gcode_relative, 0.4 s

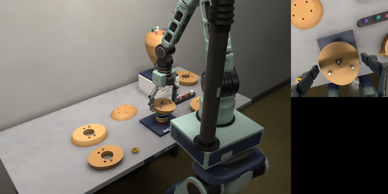R 334 44 114, 2 1 -100, 15 -99 0, 127. Base. Camera -661 691 851, 76 -42 -50, -49 -87 -1

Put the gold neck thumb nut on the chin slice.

G91 G1 X-0.8 Y0.9 Z18.9 A0.0 B0.0 C0.0 S126.9
